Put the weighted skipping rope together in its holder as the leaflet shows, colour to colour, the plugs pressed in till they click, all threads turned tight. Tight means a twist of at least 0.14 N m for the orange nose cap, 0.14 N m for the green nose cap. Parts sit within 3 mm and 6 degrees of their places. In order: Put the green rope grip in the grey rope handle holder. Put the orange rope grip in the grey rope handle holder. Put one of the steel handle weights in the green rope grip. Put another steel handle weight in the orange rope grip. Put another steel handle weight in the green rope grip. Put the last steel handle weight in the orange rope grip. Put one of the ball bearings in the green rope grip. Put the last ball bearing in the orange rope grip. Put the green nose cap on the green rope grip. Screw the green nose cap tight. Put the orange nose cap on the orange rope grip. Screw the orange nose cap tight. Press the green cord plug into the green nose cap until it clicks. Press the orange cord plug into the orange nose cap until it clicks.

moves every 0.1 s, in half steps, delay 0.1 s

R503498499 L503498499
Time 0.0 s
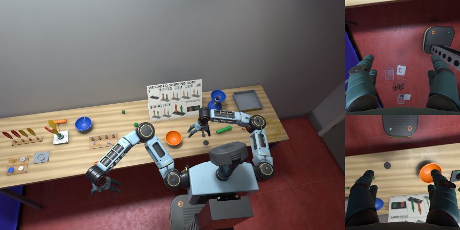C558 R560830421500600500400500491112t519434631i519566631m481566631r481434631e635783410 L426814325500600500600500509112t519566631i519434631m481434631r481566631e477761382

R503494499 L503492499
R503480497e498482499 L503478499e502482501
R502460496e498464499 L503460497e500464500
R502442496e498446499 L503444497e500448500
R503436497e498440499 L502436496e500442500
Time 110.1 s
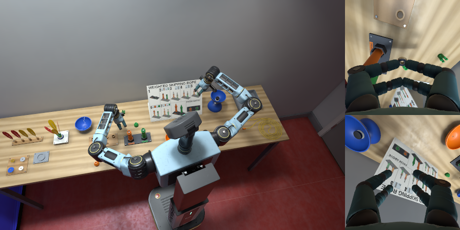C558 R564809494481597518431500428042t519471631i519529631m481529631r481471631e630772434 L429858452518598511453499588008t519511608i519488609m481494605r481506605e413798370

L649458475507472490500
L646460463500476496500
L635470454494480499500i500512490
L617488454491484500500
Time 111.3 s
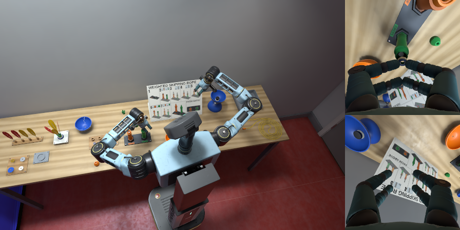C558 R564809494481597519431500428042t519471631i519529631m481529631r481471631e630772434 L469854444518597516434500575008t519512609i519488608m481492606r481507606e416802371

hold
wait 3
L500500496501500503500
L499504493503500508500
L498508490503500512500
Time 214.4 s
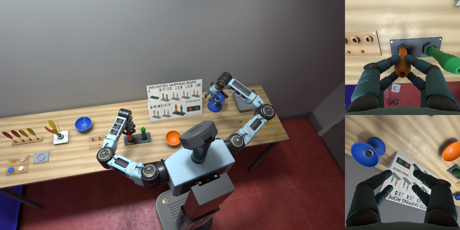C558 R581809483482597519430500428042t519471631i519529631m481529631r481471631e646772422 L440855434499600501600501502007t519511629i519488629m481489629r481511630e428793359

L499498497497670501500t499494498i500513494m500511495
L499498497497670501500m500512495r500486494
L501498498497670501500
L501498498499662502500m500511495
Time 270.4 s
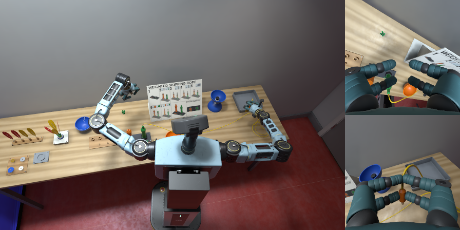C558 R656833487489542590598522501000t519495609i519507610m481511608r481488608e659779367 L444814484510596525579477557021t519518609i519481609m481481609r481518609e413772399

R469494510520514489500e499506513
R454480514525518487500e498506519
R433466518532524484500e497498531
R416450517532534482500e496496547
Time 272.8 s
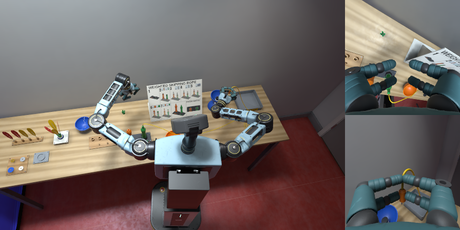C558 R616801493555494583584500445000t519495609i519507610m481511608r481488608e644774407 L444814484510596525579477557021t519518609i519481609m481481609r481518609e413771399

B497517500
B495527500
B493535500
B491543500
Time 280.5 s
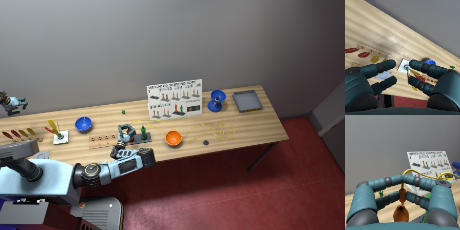C558 R443838439524492597597501476000t519495609i519507610m481511608r481488608e479790358 L273814449510596525579477557021t519518609i519481609m481481609r481518609e242771364

hold
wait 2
R501500498
R499504497
R495506498
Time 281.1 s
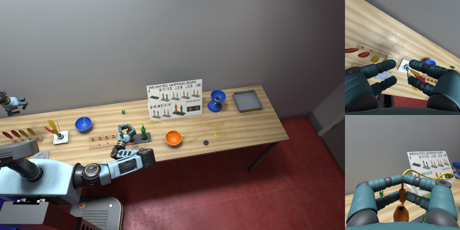C558 R443838439524492597597501476000t519495609i519507610m481511608r481488608e479790358 L273814449510596525579477557021t519518609i519481609m481481609r481518609e242771364

R493510497499500502500
R493512497
R495514496
R499514497
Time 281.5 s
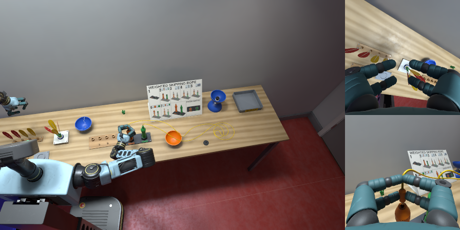C558 R442839439524493597597502477000t519495609i519507610m481511608r481488608e479791359 L273814449510596525579477557021t519518609i519481609m481481609r481518609e242771364

R499514497
R501512498
hold
R501498498
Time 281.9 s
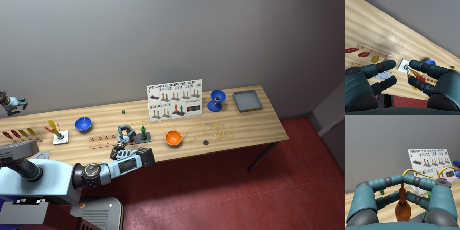C558 R441841438524492597597502477000t519495609i519507610m481511608r481488608e478792360 L273814449511596525579477557021t519518609i519481609m481481609r481518609e242771364

hold
hold
hold
hold
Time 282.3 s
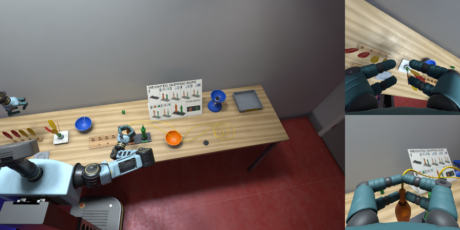C558 R442841439524493597597502477000t519495609i519507610m481511608r481488608e478792360 L273815449510596525579477557021t519518609i519481609m481481609r481518609e242771364

hold
hold
R501502498t500516484i500477473m500478478r500522478
R501504498t500518480i500475467m500476472r500524472
R501506498i500474466
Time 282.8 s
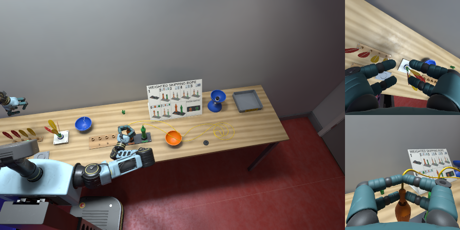C558 R441841438524493597597502476000t519495609i519507610m481511608r481488608e478792360 L273814449510596525579477557021t519518609i519481609m481481609r481518609e242771364

R501508498r500524471
R501510498
R503512499
R503514499
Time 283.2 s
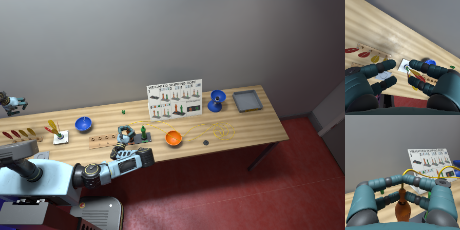C558 R441842438524492597597502476000t519495609i519507610m481510607r481489608e478793360 L272814449511596525579477557021t519518609i519481609m481481609r481518609e242771364

R503516499
R501518498
R503520499
R503518499
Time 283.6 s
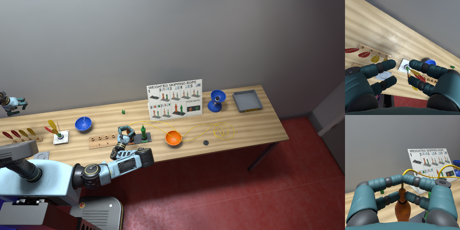C558 R441842438524492597597502476000t519495609i519506610m481510607r481489608e477793361 L272814449511596525579476557021t519518609i519481609m481481609r481518609e242771364

hold
hold
hold
R503504499t500516483i500476471m500478476r500523475
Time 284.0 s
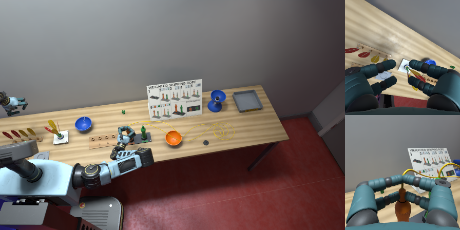C558 R441843438524493597597502476000t519495609i519506610m481510607r481489608e477793361 L272814449511596525579477557021t519518609i519481609m481481609r481518609e242771364

R503498499t500505492i500487485m500487488r500514488
R503496499t500492499i500505497m500502499r500499499
Rt500486501i500512500m500508502r500493501
Rt500486502i500515501m500508501r500492501
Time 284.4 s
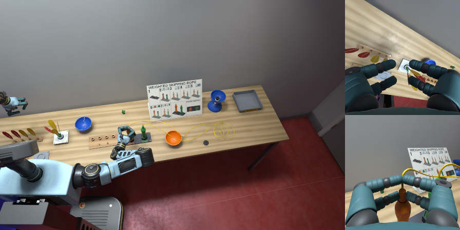C558 R442843439524493597597502476000t519492607i519507607m481512608r481487608e477793361 L273815449510596525579477557021t519518609i519481609m481481609r481518609e242771364

R500498496t500491502i500511502m500508502r500493502
Rt500497501i500504501m500503501r500497501
Rt500501500
Rt500501500m500499500r500501500
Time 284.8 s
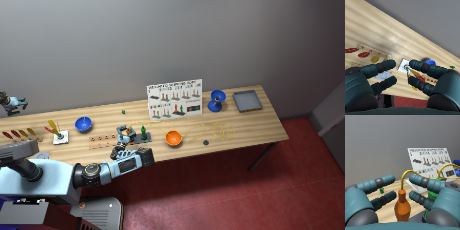C558 R442843438524493597597502476022t519480609i519519609m481520609r481481609e477793360 L273814449510596525579477557021t519518609i519481609m481481609r481518609e242771364

hold
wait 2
R496498479
R490498458
R485496427
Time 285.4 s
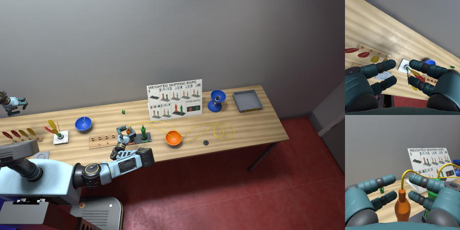C558 R441843436524493597597502477021t519481609i519519609m481519609r481482609e478793360 L273814449510596525579477557021t519518609i519481609m481481609r481518609e242771364

R483494407e515512463
R491484395e522506446
R500476393e529498432
R512468405
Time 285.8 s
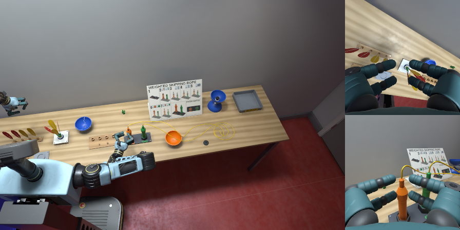C558 R439842424524493597597502477021t519481609i519519609m481519609r481482609e480794355 L273814449511596525579477557021t519518609i519481609m481481609r481518609e242771364

R519468419
R521472435
R518478451
R512486468
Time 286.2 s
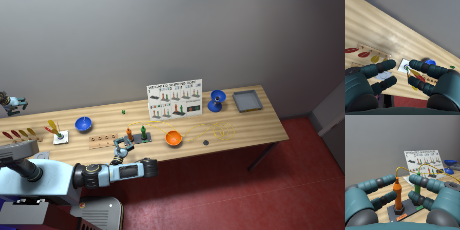C558 R442837411523493597597502477021t519481609i519519609m481519609r481482609e484790343 L273814449510596525579477557021t519518609i519481609m481481609r481518609e242771364

hold
hold
hold
hold
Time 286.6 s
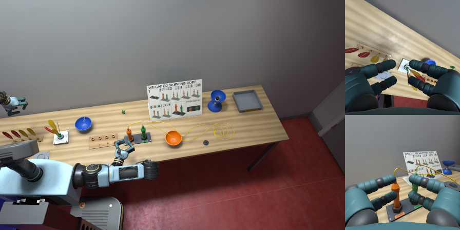C558 R442836409524493597597502477021t519481609i519519609m481519609r481482609e485789342 L273814449510596525579477557021t519518609i519481609m481481609r481518609e242771364

hold
hold
hold
hold
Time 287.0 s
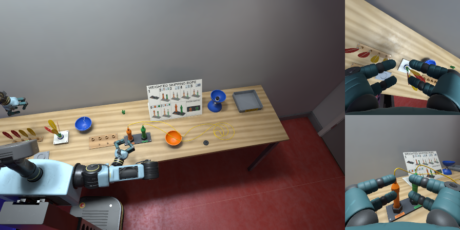C558 R442836409524493597597502477021t519481609i519519609m481519609r481482609e485789342 L273814449510596525579477557021t519518609i519481609m481481609r481518609e242771364

R501500498
hold
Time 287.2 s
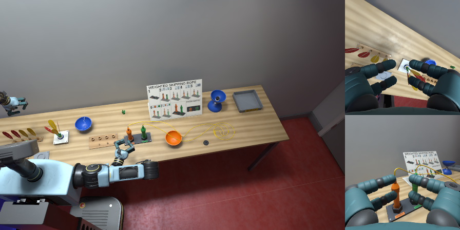C558 R442836409524493597597502477021t519481609i519519609m481519609r481482609e485789342 L273814449510596525579477557021t519518609i519481609m481481609r481518609e242771364

hold
hold
hold
hold
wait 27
done
